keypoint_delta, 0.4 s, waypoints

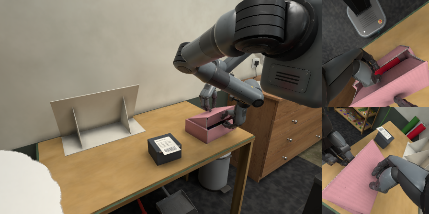R 257 458 987, 21 97 8, -78 22 -59, 20, tips 17 28 124, 25 64 124, 6 65 124, -13 40 66. L 309 494 896, -49 55 68, -33 -83 44, 12, tips 18 -30 122, 25 -63 123, 6 -54 118, -13 -40 66. Base. Camera 592, -1 41 91, 100 3 0

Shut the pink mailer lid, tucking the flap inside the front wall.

R502507497506499503499501498t500499500i500504501r500500499 L499510501494491503501509493t499502501i501495501m500487506r500499496 B500500500
